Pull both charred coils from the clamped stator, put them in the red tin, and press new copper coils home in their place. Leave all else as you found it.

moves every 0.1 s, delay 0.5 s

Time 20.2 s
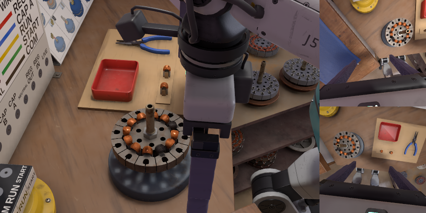C543 R510603413500600500511500599128e554548472 L509603332500600500511500599128e565548284

hold
B500500505
B500500519
R500500499 L500500499 B500500537
B500500551
L501500499 B500500560
R500500499 B500500562
B500500557
R500500500 L500500500 B500500547
B500500532
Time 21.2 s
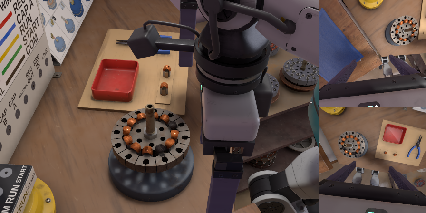C543 R508603404500600500503500600128e550548468 L514603324500600500503500600128e572548281

B500500514
R500500502 L499500501
hold
hold
hold
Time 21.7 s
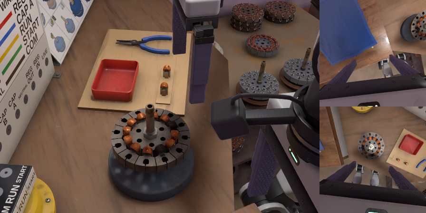C543 R508603381500600500482500598128e535548451 L531603303500600500482500598128e597548273

R498502497500499500460
R496505494500498500460
R496506492500498500460
R496506492500498500500
R496506492500498500500
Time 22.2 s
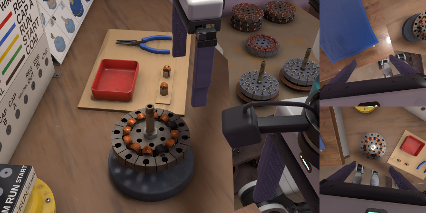C543 R508603380500600500481500598128e534548450 L532603302500600500481500598128e600548273

R496507492500498500460
R495506492500498500460
R495506492500498500460
R496506492500498500473
R495506492500498501500
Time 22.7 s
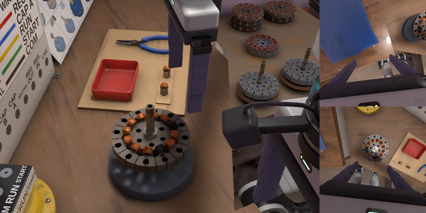C543 R506606377500600500477500597100e532550447 L532603302500600500481500598128e600548273

R495507493500498501500
R495507493499498500500
R495506493499498500500
R495507492500497500500
R494510491500497500500
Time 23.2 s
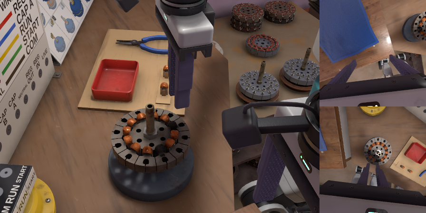C543 R504609372500600500474500596023e531552442 L532603302500600500481500598128e600548273

R492515491500496500500
R489523491500495500500
R488530492500494500500
R492527495500495500500
R497519499500497501500
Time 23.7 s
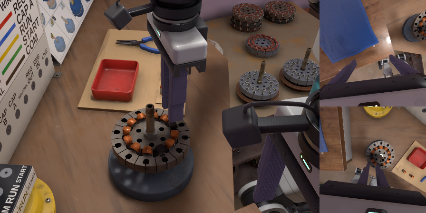C543 R501613368500600500469500595023e530555437 L532603302500600500481500598128e600548273

R499510500
R500503500500499500500e501498501
hold
hold
R500504500
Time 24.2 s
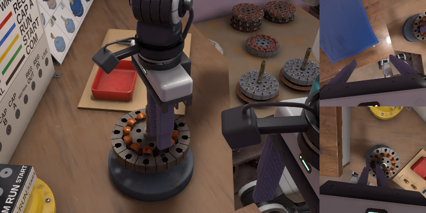C543 R496626364500600500460500592023e526562433 L532603302500600500481500598128e600548273

R500507500
R500508500
R500507500
R500505500
R500503500
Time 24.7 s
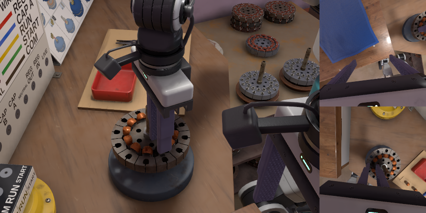C543 R496628364500600500459500591023e526563433 L532603302500600500481500598128e600548273

hold
hold
R499500500500500500477
hold
R500500500
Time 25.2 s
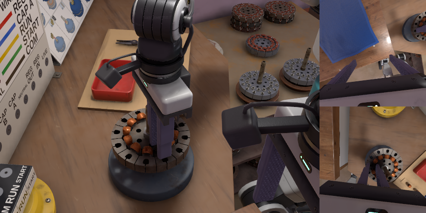C543 R496631364500600500459500591023e525564433 L532603302500600500481500598128e600548273

hold
hold
hold
hold
R500497500
R500495500
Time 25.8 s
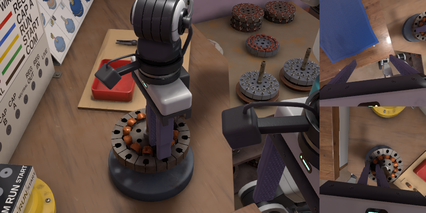C543 R496632364500600500459500591023e525564433 L532603302500600500481500598128e600548273

R500491500
R500485500
R501485500
R501483501500501500500
R506476504500504500500
R512471510500507500500
R513475521500509500500
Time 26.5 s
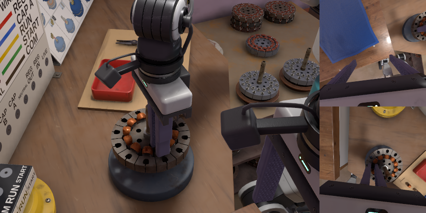C543 R496630364500600500459500591014e525564433 L532603302500600500481500598128e600548273

R509483532500510499500e506485533
R500491542500511499500e505489540
R492497549500512499500
R485503550501512500500
R480507549501512500500
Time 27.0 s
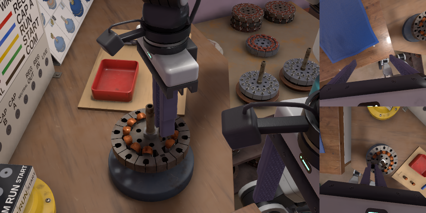C543 R499618366500600500465500594014e528558435 L532603302500600500481500598128e600548273

R477509546501512500500
R475510545500512500500e503507528
R474510545500513500500e504506525
R474510545500513500500
R475512545501512500500
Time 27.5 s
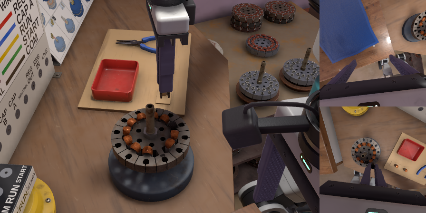C543 R497614389499600499486500599014e530554457 L532603303500600500481500598128e600548273

R475513545501512500500
R475516543500512500500
R476520541500512501500e501511515
R480523535501511501500e501510512
R485524527501510500500e500511509
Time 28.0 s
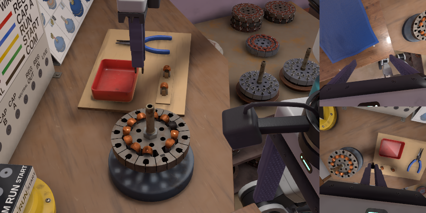C543 R483619415500600499510501599014e531559473 L532603302500600500481500598128e600548273

R491522516500507500500
R495517507500504501500
R499509502
R500503500500501500500
hold
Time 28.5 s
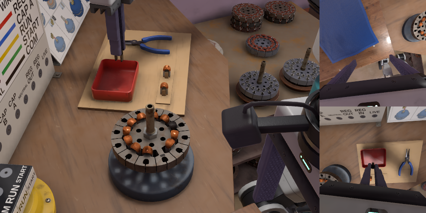C543 R471629438500600500532500595014e531566482 L532603303500600500481500598128e600548273

hold
R500506499
R500513499
R500518500
R500519501
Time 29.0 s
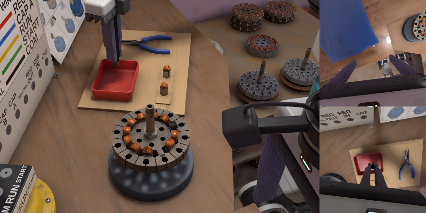C543 R468637442500600500540500592014e531569484 L532603302500600500481500598128e600548273

R500515501
R500510500
R500505499
R500503500500500500510
R500501500500500500509
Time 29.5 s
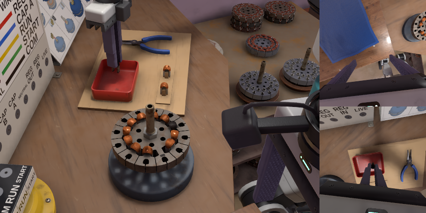C543 R468642442500600500540500592014e530571485 L532603302500600500481500598128e600548273

hold
hold
R500499500
R500492499
R501483498500502500500
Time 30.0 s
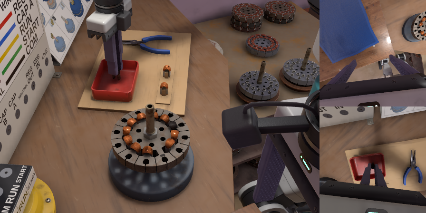C543 R468647442500600500540500592014e530573485 L532603302500600500481500598128e600548273

R506473489500506500500e503486495
R512468479500510500500e504480491
R519469470500512500500
R523473463500513500500
R525478458500514499500
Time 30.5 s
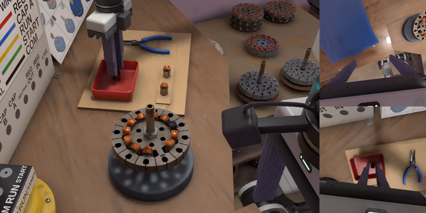C543 R468646442500600500540500592023e530573485 L532603302500600500481500598128e600548273

R525482456500514499500
R525484456500513500500e501482477
R526484456500513500500e502481475
R526486455499514499500e501484473
R526488454499514499500
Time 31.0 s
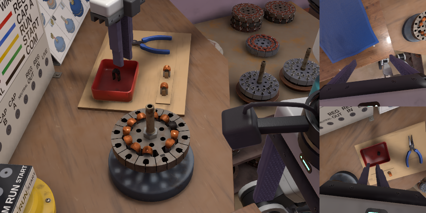C543 R476630429499600500556501583023e532564480 L532603302500600500481500598128e600548273

R525492454500513500500
R523497454500513500500
R518508459499512500500
R513517466499511500500e498500474
R507520479499508499500e498502483
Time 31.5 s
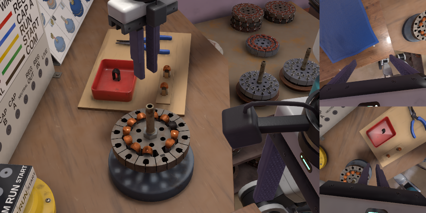C543 R490621405500600500576500565023e532554467 L532603302500600500481500598128e600548273

R502518491499504499500
R500511498499502500500
hold
hold
hold
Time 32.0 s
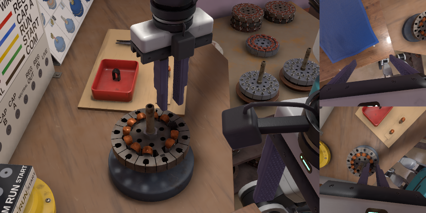C543 R501622381500600501589500545023e532550450 L532603302500600500481500598128e600548273

hold
R500504501
R500508501
R500509501
R500508500
